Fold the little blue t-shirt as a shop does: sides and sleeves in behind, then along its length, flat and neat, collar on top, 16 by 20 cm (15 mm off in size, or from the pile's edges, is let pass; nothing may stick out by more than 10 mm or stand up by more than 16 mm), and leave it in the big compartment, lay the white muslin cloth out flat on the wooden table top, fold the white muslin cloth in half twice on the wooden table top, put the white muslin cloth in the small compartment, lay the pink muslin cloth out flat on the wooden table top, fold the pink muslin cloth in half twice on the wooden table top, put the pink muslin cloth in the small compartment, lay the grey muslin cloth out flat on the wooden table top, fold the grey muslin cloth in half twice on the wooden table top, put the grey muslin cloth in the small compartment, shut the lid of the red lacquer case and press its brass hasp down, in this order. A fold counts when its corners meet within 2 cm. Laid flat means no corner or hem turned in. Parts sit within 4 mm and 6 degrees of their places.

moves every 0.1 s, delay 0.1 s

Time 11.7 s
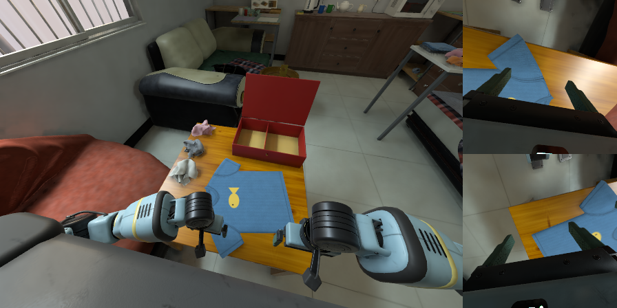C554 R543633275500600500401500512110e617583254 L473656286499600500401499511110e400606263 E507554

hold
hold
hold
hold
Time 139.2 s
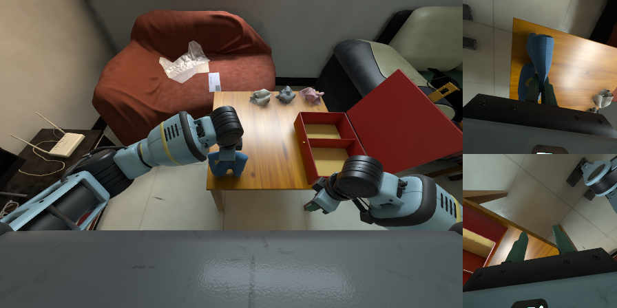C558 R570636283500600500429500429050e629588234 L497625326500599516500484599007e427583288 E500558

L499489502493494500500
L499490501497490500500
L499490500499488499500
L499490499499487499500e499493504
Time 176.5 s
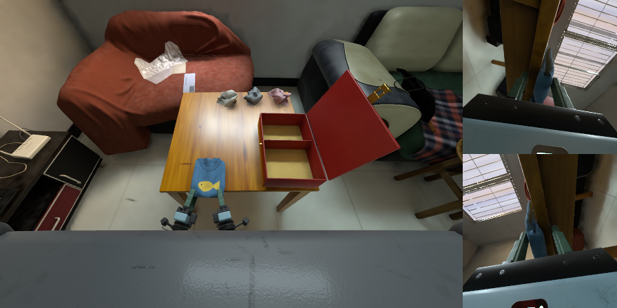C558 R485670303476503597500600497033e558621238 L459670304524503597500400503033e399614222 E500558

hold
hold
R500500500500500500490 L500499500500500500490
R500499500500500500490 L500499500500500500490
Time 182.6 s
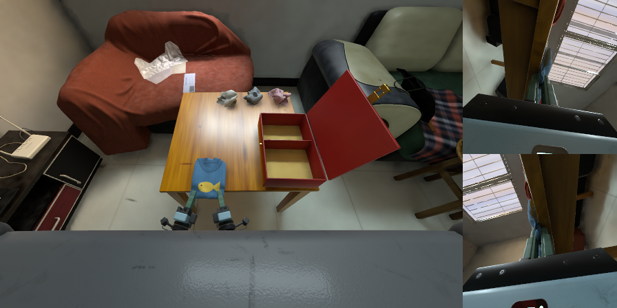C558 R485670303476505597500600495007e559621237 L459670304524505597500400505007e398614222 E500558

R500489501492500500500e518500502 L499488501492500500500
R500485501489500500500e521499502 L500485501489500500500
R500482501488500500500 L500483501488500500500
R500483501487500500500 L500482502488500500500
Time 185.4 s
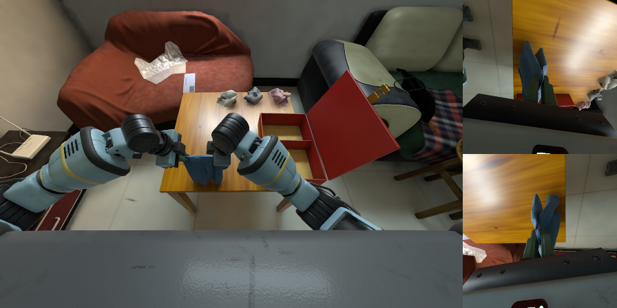C558 R486625321476596517500518402007e556603271 L458625322524595518500482598007e384583266 E500558

R500481504490500500500 L500482504490500500500
R500481503492500500500 L500481503492500500500
R500482502493500500500e497486514 L500481502493500500500
R500483501494500500500e503484516 L500483501494500500500
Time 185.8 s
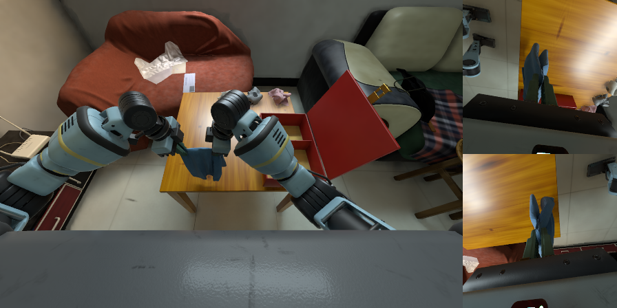C558 R486617322476597505500505400007e553597277 L458617324524597505500495600007e387579272 E500558

R500486501495500500500e504486514 L500486501495500500500
R500490501497500500500e502490509 L500491501496500500500
R501495500498500500500e501495504 L500496500
hold
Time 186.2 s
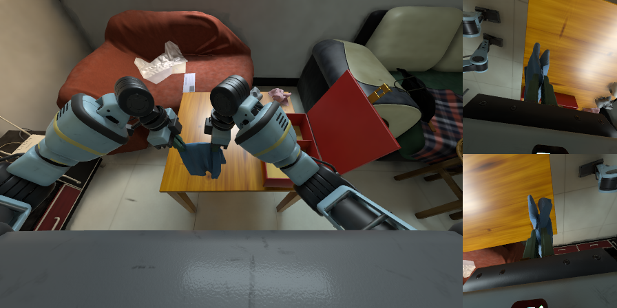C558 R486612323476597500500500400007e554593281 L458612324525597500500500600007e389577274 E500558

hold
hold
hold
hold
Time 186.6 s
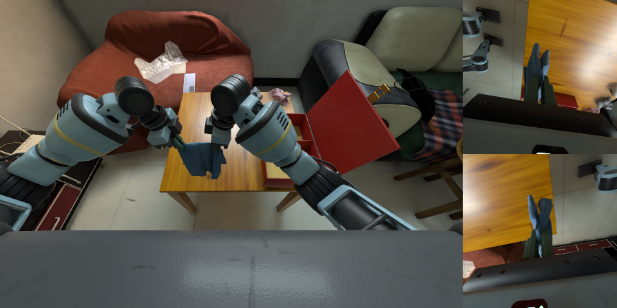C558 R486612323476597500500500400007e554593281 L458612324525597500500500600007e389577274 E500558

hold
hold
R499501500500500502500 L500498500500500503500
R499501500500500504500e508500501 L500497500500500505500
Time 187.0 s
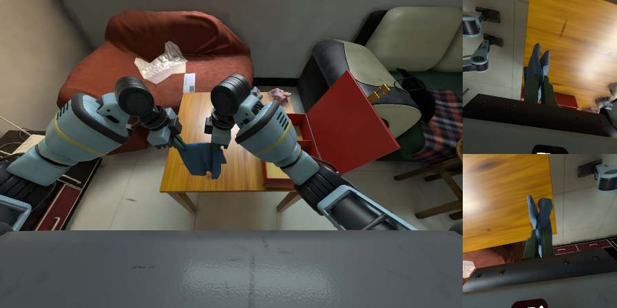C558 R486612323475597500500500400007e554593281 L458612324523597500500500600007e389577275 E500558

R500502500500500506500e512501501 L501495501500500508500
R499503501500500508500 L502493500500500511500e510489514
R498504500499500509500 L502492500500500512500e511483517
R498503500499500510500 L502492500500500513500e511479518
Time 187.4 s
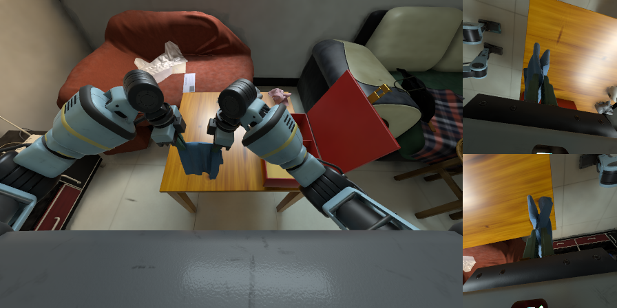C558 R485614323465594500500500400007e559595279 L459609324508600500500500600007e393572280 E500558

R499504500500500510500e511509492 L502492500499500513500e513478518
R499504500500500510500 L502492500499500513500e513478517
R498503500500500510500 L502492500500500513500e514477516
R498503500500500510500 L501492500500500513500e515478515
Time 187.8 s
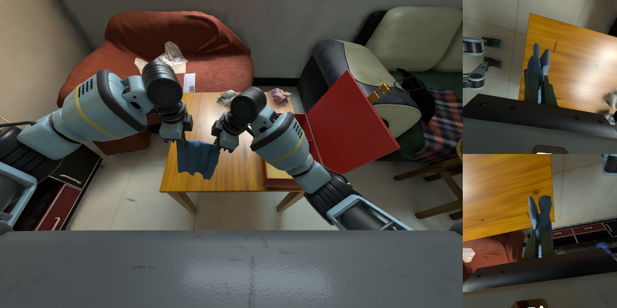C558 R484615323451587500500500400007e563599275 L460606324488599500500500600007e399563288 E500558

R498503500500500510500 L501492500500500513500e516477514
R499504500499500509500 L502493500500500512500e515479512
R499503500500500507500 L502494500500500509500e513483509
R499502500500500504500 L501496500499500506500e509488506
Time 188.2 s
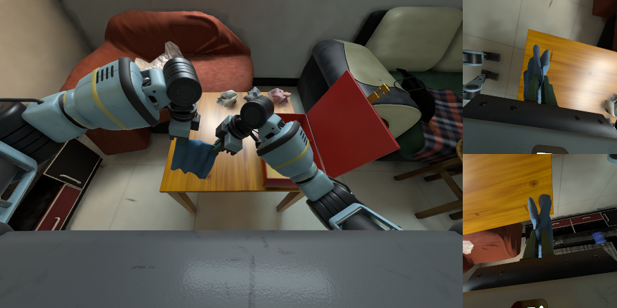C558 R484617323440580500500500400007e565603271 L460603324471596500500499600007e405554293 E500558

R500500500500500502500 Le504493503
hold
R500500500
hold
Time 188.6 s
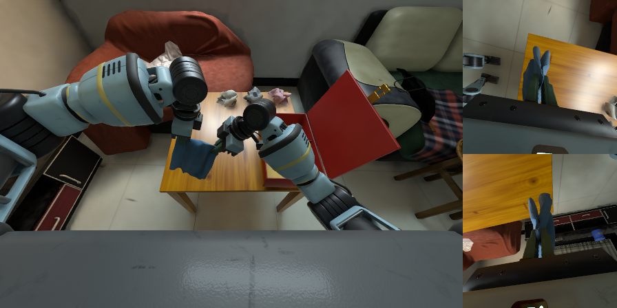C558 R484617323439579500500500400007e565604271 L460602324469595500500500600007e406552294 E500558

hold
hold
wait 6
R500498500500500498500 L499500500500500498500
R501495500500500496500 L499499500500500496500e493494498
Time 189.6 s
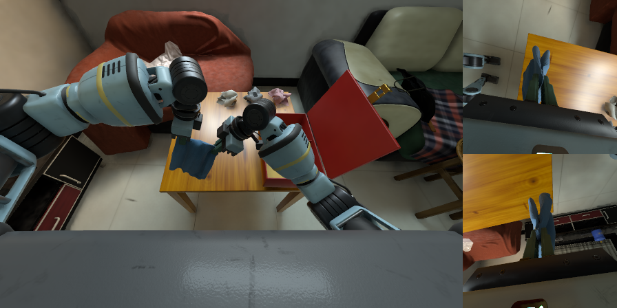C558 R484617323440580500500500400007e565603271 L460602324470595500500500600007e406552294 E500558

R501491499499500493500 L499498499500500493500e487489496
R501487499499500491500 L499497500500500490500
R501486500500500489500 L498497500500500489500
R502485500500500488500 L498497500500500488500
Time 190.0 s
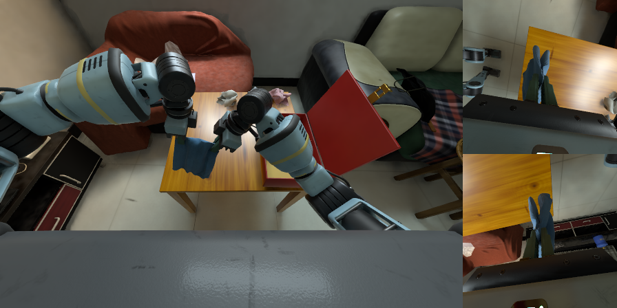C558 R484612323450587500500500400007e562598277 L460601324483599500500500600007e399550291 E500558

R502485500500500488500 L498497499499500488500
R502485499500500489500e494479517 L498497499499500488500
R502485499499500489500e498475519 L498497500500500488500
R502485500499500489500e499472520 L498497500500500488500
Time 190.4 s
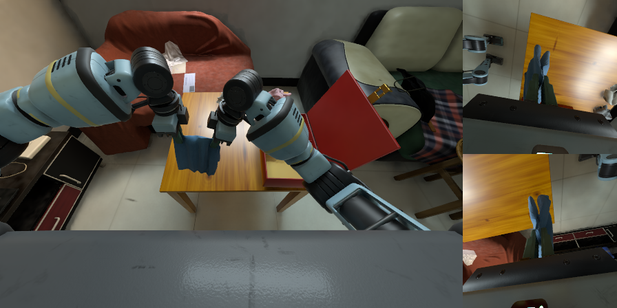C558 R485605323466594500500500400007e560589284 L459600324501600500500500600007e391552286 E500558

R501486500500500489500e498471519 L498497500500500489500
R502487500500500490500e497473516 L498497501500500490500
R502489500499499492500e497478512 L499498500500500492500e491507491
R501493499499499495500e498484508 L500498500500500494500
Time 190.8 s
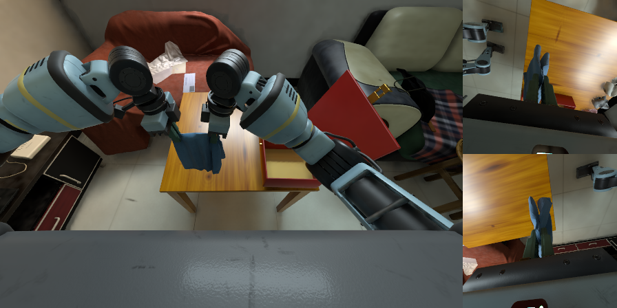C558 R486599323481598500500500400007e559578291 L458599324517599500500500600007e385554281 E500558

R500496500500500497500
hold
hold
hold
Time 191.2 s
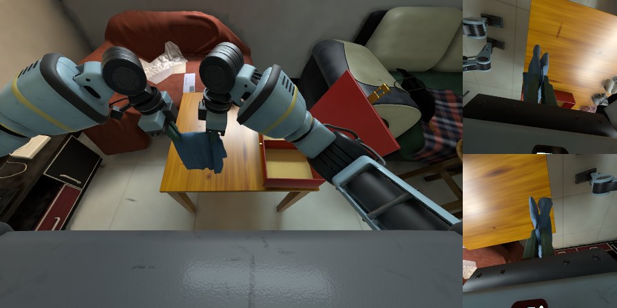C558 R486598323483599500500500400007e558575292 L458598324519598500500500600007e385555281 E500558

hold
hold
hold
hold
hold
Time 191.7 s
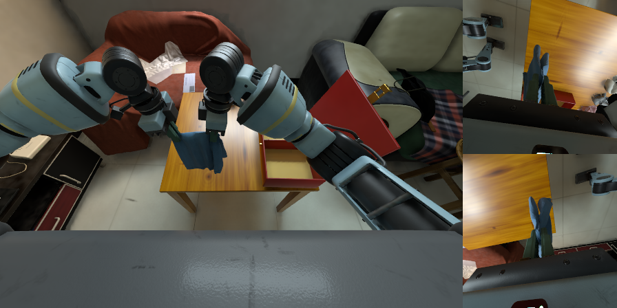C558 R486598323483599500500500400007e558576292 L458598324519598500500500600007e385555281 E500558

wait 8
R500499499500500502500 L499498500500500501500
R500498499500500503500e508498501 L499495500500500503500
R500496500499500505500e511496502 L500491499500500505500
R501494500499500506500e512498501 L501489500500500507500
R501496500500500506500e511498501 L500491500499500506500
